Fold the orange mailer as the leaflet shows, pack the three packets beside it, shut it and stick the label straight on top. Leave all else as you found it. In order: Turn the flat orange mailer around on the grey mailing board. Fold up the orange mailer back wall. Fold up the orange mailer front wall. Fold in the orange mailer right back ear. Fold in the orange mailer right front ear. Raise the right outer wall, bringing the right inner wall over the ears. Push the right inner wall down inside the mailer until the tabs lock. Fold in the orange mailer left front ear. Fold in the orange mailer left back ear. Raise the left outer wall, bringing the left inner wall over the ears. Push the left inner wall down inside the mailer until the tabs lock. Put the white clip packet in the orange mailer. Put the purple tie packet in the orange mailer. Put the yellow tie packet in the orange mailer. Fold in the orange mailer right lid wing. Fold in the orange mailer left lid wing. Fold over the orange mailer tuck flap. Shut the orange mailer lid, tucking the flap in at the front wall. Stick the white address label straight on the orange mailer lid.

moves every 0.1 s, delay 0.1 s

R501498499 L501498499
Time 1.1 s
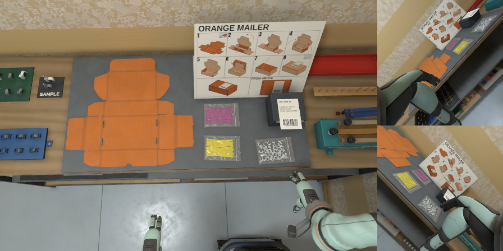C574 R575708259500600500499500600080t513490603i518589604m503590605e650653237 L475711228500600500502500400081t513510603i518411604m503410605e457703143

R501496498 L501496498
R501490497501500500500e499490495 L501490498501500500500e500488497
R501483497e499480491 L501483497e500477494
R501477496e499474489 L501477496e499470494
R502474497e499474489 L501474497e498468497
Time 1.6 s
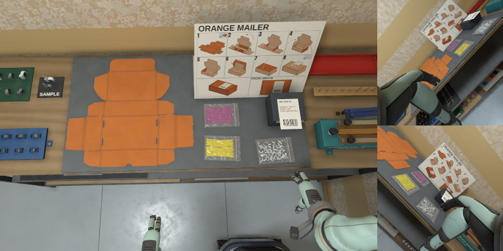C574 R575702258500600501499499600080t513490603i518589604m503590605e650648234 L475706227500600500502500400081t513510603i518411604m503410605e458698141

R501474499e499475490 L501474499e497470499
R501476501e499476491 L501476500e497472499
R501478500e499477492 L501478500501500500500e498474498
R501479499501500500500e498478493 L502478499e498475499
R501479499e498478493 L502478498e497475500
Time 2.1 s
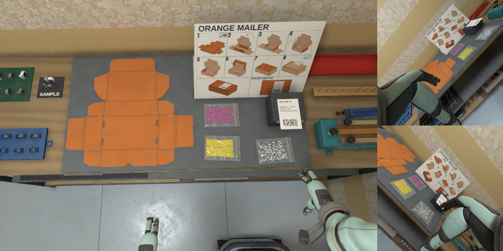C574 R575689258500600501498499600080t513490603i518589604m503590605e650633228 L475693227501600501502501400081t513510603i518411604m503410605e457682139

R501479499e498478493 L501478499e497474500
R501480499e498478493 L501479500e498474500
R502481500e498479493 L501480500e498476501
R502480500e499480494 L501479500e498477501
R501479500e498480494 L501478500e498477501
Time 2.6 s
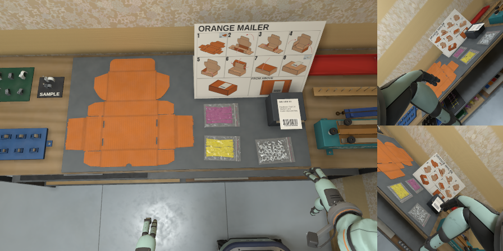C574 R575678258501600501499499600080t513490603i518589604m503590605e649621223 L475682227501600501502501400081t513510603i518411604m503410605e455668138

R501480500499500501500e497480494 L501479499500500501500e498477501
R501481500e497480494 L501480499e498478502
R501482500e497481495 L502481500499500500500e498479502
R501486500e497483497 L501485500e498481501
R501492500500500500500e497488498 L501491500e498487501
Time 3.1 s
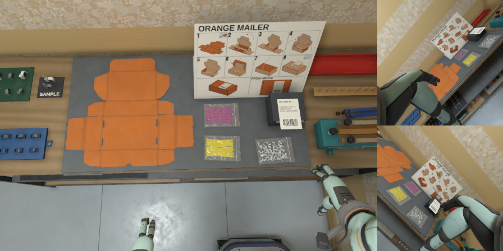C574 R575668258500600500499500600080t513490603i518589604m503590605e648609220 L475672227500600500501500400081t513510603i518411604m503410605e454655139

R502497500e498495500 L501496500e499496501
R501499500e499500500
hold
hold
hold
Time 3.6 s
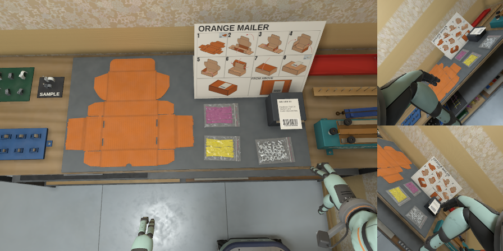C574 R575667259500600500499500600080t513490603i518589604m503590605e647606219 L475671228500600500501500400081t513510603i518411604m503410605e454653139

B500501500
B501505500
L501498499 B504511500
B506518500
B508526500
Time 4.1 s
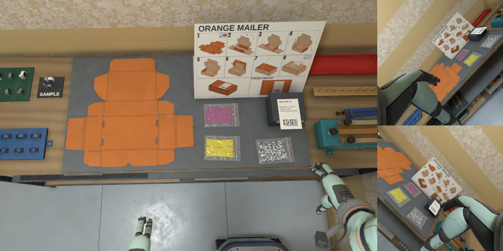C574 R573667259500600500499500600080t513490603i518589604m503590605e645606220 L473670228500600500501500400081t513510603i518411604m503410605e452653140

B510533500
B512538500
B513544501
B514549501
B516553500
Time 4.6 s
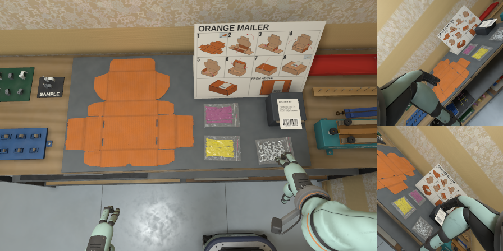C574 R551667266500600500498500600080t513490603i518589604m503590605e626606226 L451670235500600500502500400081t513510603i518411604m503410605e433653145

B518558500
B519562500
B520564500
B520565501
B520567501
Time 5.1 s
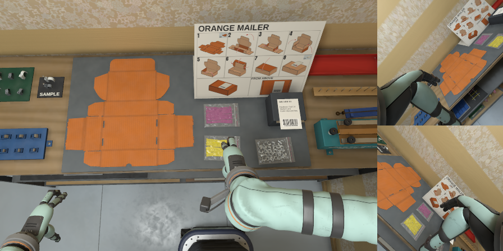C574 R517667276500600500498500600080t513490603i518589604m503590605e593606235 L417671245500600500502500400081t513510603i518411604m503410605e400653155

B520568500
R502498498 B520567500
B520566501
L502498499 B520564501
B519561500
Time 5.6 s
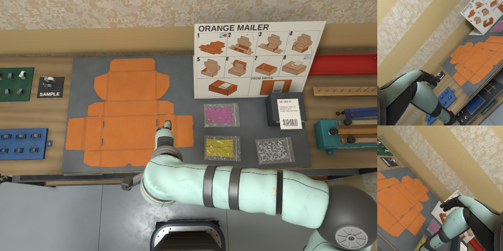C574 R479667286500600500498500600080t513490603i518589604m503590605e556606246 L379670255500600500502500400081t513510603i518411604m503410605e363653165

B518558500
B517554500
B515549500
B513544500
B511539501
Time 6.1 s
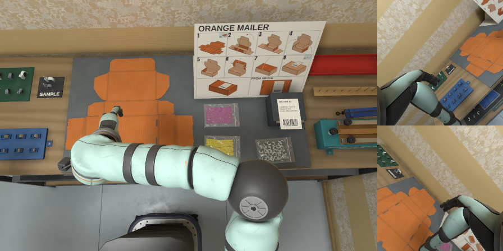C574 R449667295500600500498500600080t513490603i518589604m503590605e525606255 L349671264501600500502500400081t513510603i518411604m503410605e331653174

B510532501
B508526500
B506519500
B504512500
hold
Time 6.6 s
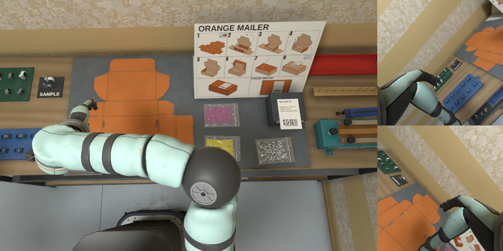C574 R433667299500600500498500600080t513490603i518589604m503590605e508606260 L333671268501600500502500400081t513510603i518411604m503410605e314653178

hold
hold
hold
hold
hold
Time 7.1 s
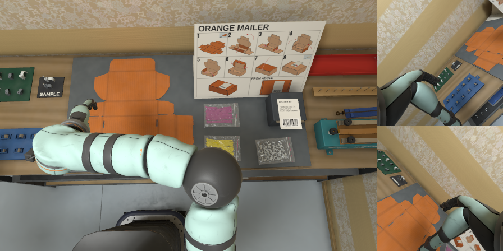C574 R434667299500600500498500600080t513490603i518589604m503590605e506606260 L334670267500600500502500400081t513510603i518411604m503410605e313653179

hold
hold
hold
L502498499
L500501500500501500500
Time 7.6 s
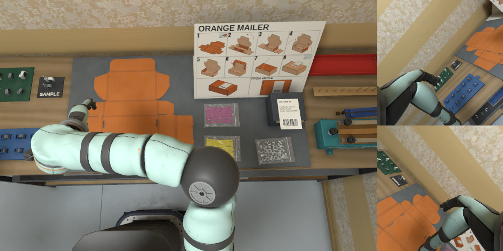C574 R434667299500600500498500600080t513490603i518589604m503590605e506606260 L333670268500600500502500400081t513510603i518411604m503410605e313653179

L498507501501503499500e499510500
L498514503502505498500e498520500
L501520506503507498500e498525503
L505525510504510498500e498530507
Re498501501 L511530515505513497500e499537512
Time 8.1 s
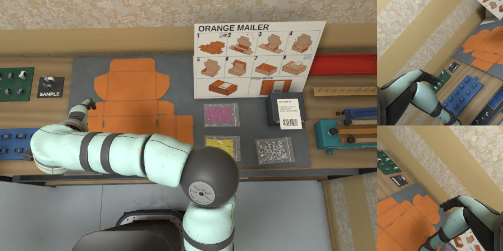C574 R433667299500600500498500600080t513490603i518589604m503590605e506606260 L333679270503600503493503400081t513510603i518411604m503410605e312660179

L521534520506516496500e501542518
L532535525508520497500e503542524
L544534529509523497500e506544532
L556530531510525498500e510542541
L565524530511526499500e513536545
